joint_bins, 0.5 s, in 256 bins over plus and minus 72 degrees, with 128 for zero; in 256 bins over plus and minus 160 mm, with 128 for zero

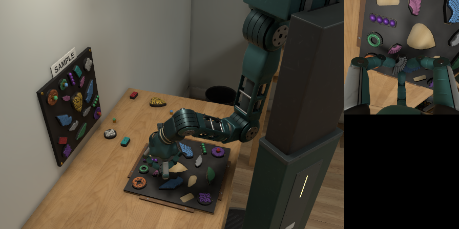R joints -90 0 124 -32 -96 -137, 139 313 50, 0 1 -100, -82 -57 -1, 27, tips 0 -24 136, 18 11 136, -17 10 135. Torso joints 670. Base. Camera -556 720 906, 67 -42 -61, -54 -84 0

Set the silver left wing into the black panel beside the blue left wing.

100 111 140 115 114 155 21 128 128 128 129 127 128 128 128 129 128 128 128 128
